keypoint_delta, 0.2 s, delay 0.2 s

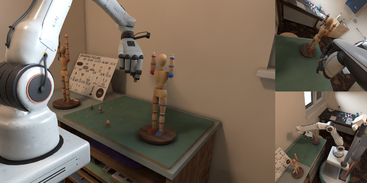R -5 210 892, 1 100 -1, 22 -1 -97, 1, tips 25 50 154, 26 81 156, 9 64 89, -15 61 80, -31 59 72. Base. Camera 435, 1 29 96, 100 -4 0

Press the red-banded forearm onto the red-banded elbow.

R513410480502501493499501502t501508497i501493497m500499501r500500500l501500500 B500500500
